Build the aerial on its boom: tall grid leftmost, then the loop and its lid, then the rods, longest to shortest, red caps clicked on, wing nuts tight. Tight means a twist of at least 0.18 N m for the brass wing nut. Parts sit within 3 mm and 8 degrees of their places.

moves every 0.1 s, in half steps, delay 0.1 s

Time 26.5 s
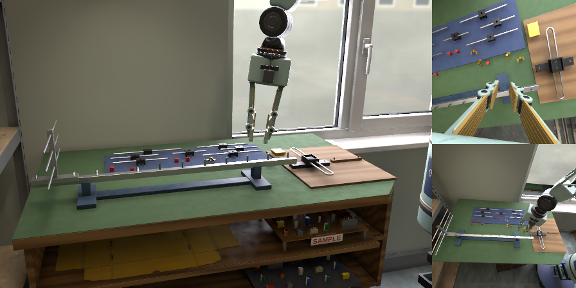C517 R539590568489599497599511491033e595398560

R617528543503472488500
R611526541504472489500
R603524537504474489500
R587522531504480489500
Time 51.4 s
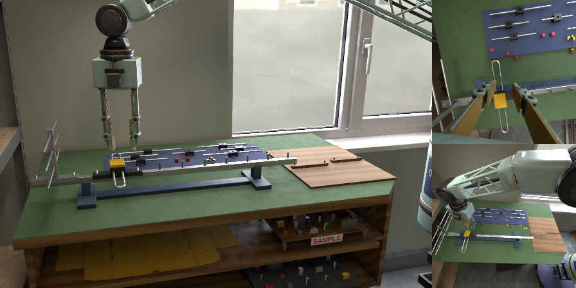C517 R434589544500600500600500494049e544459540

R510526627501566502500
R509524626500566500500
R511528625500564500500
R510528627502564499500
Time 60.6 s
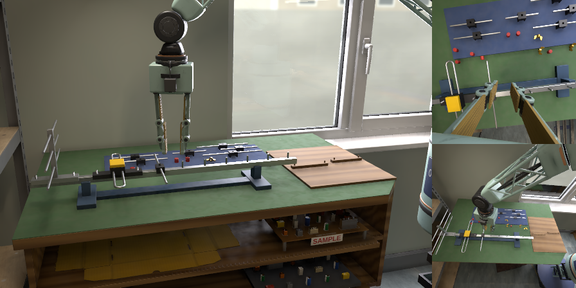C517 R473593549499600500600501495040e561430545

R572516599501558497500
R574518598501558497500
R574518598501558497500
R574516598503558497500
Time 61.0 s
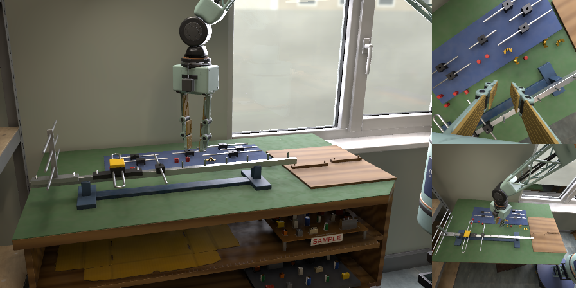C517 R488597570499600499589500454040e567424559

R571516597503558497500
R571518597501556497500
R568516592501554497500
R562514582503548497500
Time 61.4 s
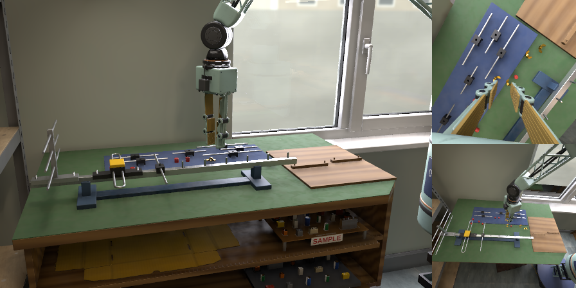C517 R502600588499600499565500424040e573421573

R550510565503540497500
R540508554504532498500
R529508539504524498500
R518506525502514499500
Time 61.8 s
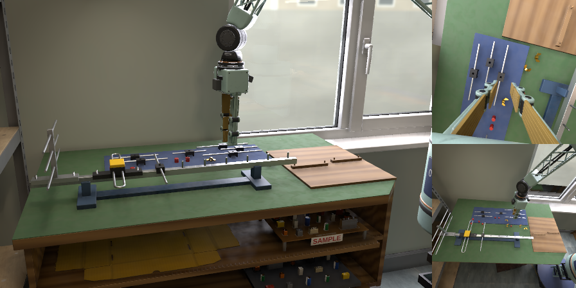C517 R515603606499600499534499406040e577420583

R508504514501508497500
R504504505
hold
hold
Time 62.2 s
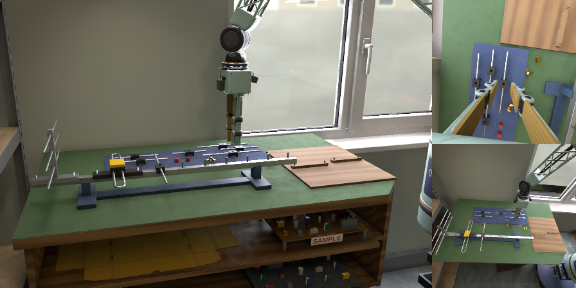C517 R518604609500600499526499404040e578421586

hold
hold
R498512501
R498524501500498500500
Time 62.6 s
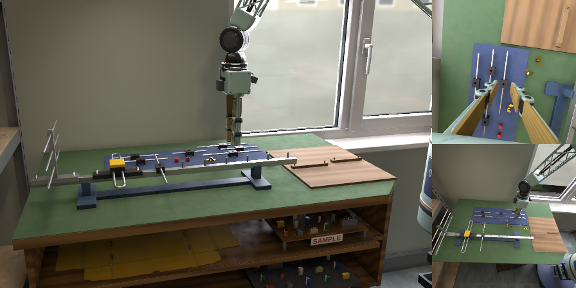C517 R518604609500600500527500404040e577421585

R498538501
R500542500
R500536500
R498522501
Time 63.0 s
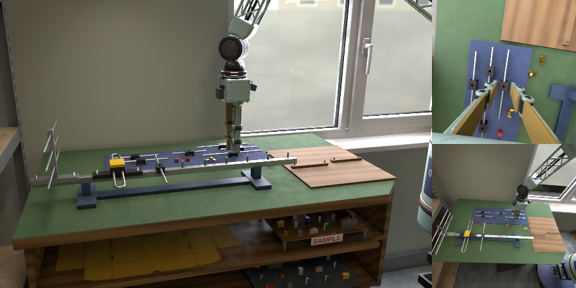C517 R518612609501600500527499404040e574425587

R500508500
hold
hold
hold
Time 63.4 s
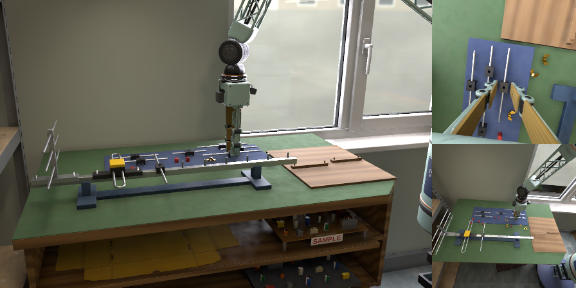C517 R517614609500600500527500404040e572428587

R500500500500500500460
hold
hold
hold
hold
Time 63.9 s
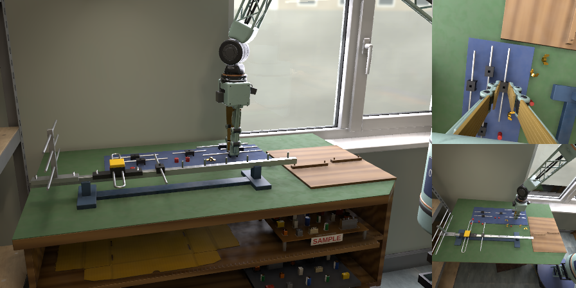C517 R517614609500600500527500404023e572427587

hold
R499494498
R499482498
R495470494500496500500
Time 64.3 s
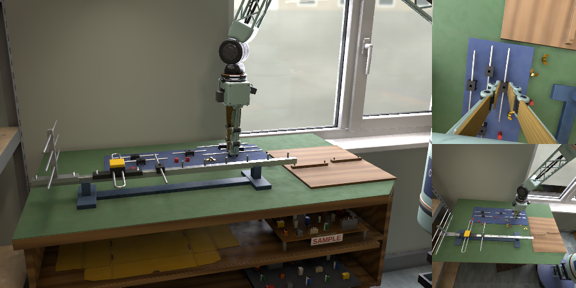C517 R517614609500600500527500404023e573427587

R491466484500492500500
R480466470500482500500
R469466452500468500500
R458466431500452500500
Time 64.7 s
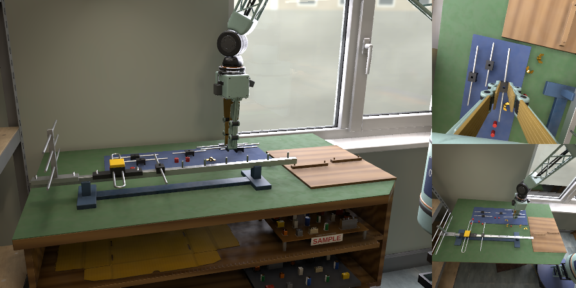C517 R514606605500600500537500407023e575423584

R445466413500440500500
R439466400500434500500
R435466398500434500500
R435466398498434501500
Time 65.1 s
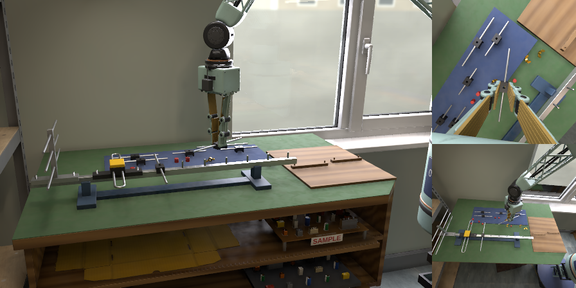C517 R503599586501600501573500432023e573421570

R435468398496432502500
R435474398496432500500
R436478399496434502500
R439482405496438502500
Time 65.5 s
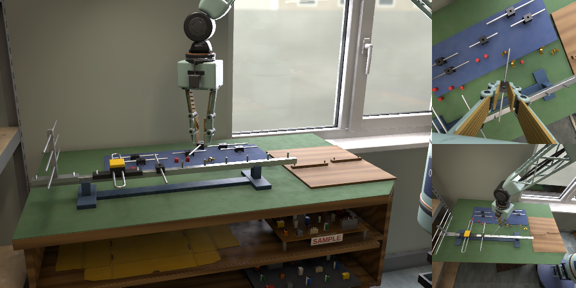C517 R489592565501600501597499475023e569421556

R446486415496444502500
R454492429496452502500
R463494442497462503500
R474494457497472503500
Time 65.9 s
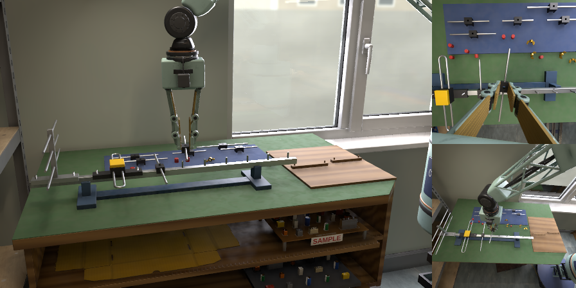C517 R478590547501600501599499515023e565425545

R484496474498482501500
R492502488498492501500
R496502495
R499504498
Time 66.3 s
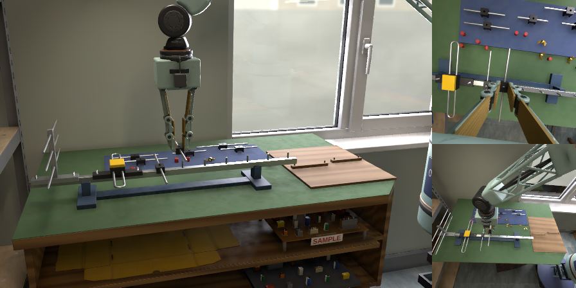C517 R475589542500600500597499526023e564427541

R500506500
hold
hold
hold
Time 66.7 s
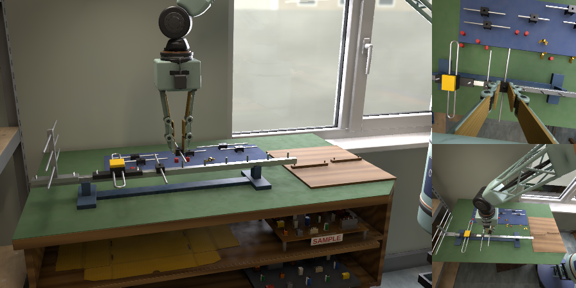C517 R475590542500600500597500525023e563427541

R506506493500498500500
R512512488
R513518485
R513522485
R508528490500498500500
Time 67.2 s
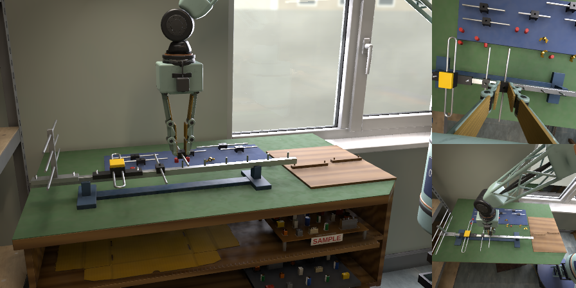C517 R477591541500600500596500526023e563427540

R503528497
R501528502500500500500
R500528500
R500522500
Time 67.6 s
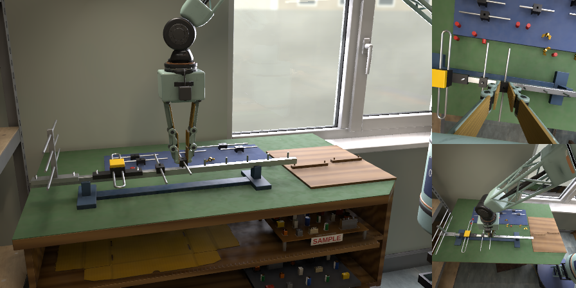C517 R478598539500600500596500527023e561430539

R500512500
R500506500
hold
R500504500
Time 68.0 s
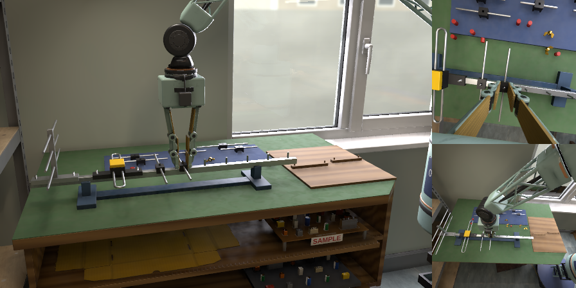C517 R478601539500600500596500527023e560431539

hold
R500504500500500500517
hold
hold
hold
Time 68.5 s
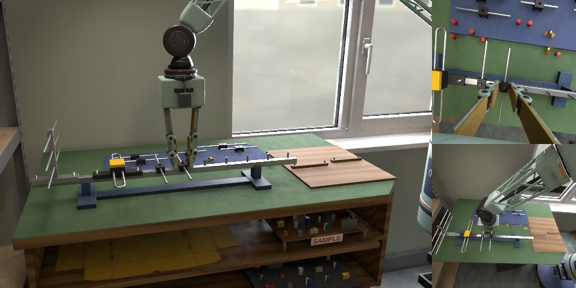C517 R478601539500600500596500527032e560432539

R500498500
R501488502
R502474504
R505462515500504500500
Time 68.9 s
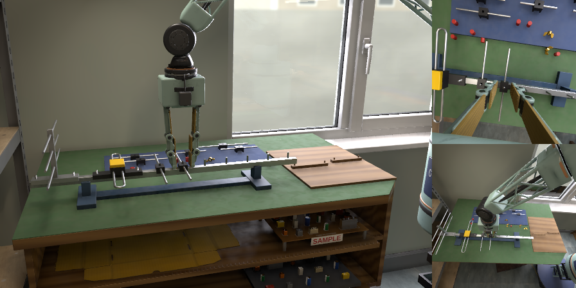C517 R478600539500600500596500527040e560431539

R510460531500512500500
R518472558500528500500
R526492581500542500500
R531508602500552500500
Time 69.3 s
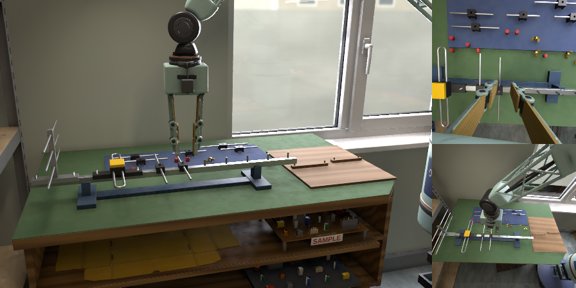C517 R480593546499600501599500517040e565426543

R536512613499556498500
R539514619500556500500
R539516619502556499500
R539514619502556499500
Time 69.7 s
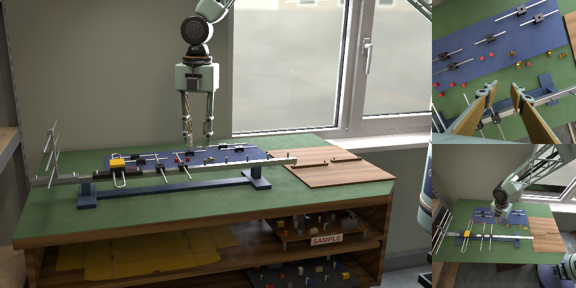C517 R489596572499600499596500473040e567424558

R539516619501556497500
R539518619502556499500
R538516617502556499500
R538514617504556498500
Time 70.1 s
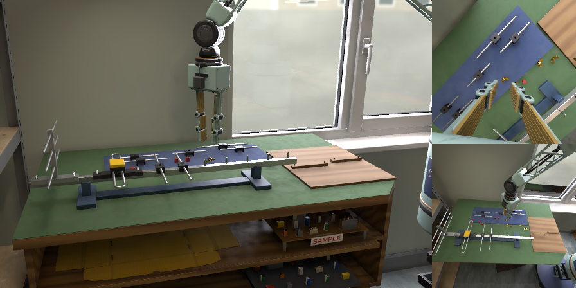C517 R497599597499600499577500436040e570424574

R535514616504556498500
R533512606504550498500
R530512594502544499500
R523510575504536500500
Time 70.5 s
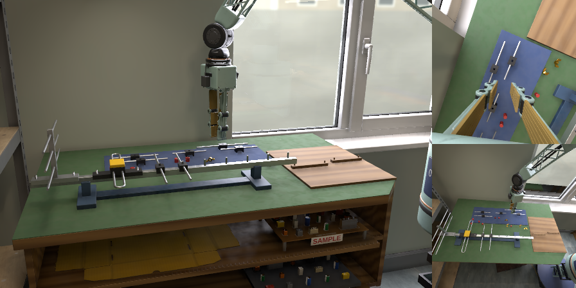C517 R505602620500600499546499411040e574427589

R518508558504528500500
R512504536504518498500
R506504523502510499500
R502504510
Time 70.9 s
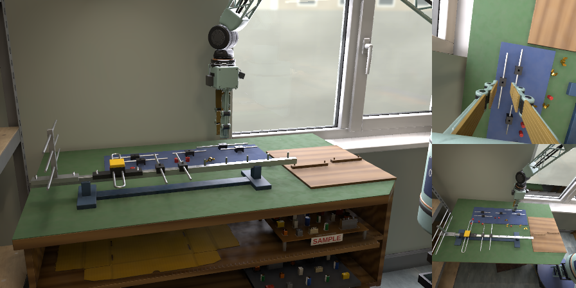C517 R508603631500600499529499404040e576428597

R502504504
hold
R500502500502500499500
hold
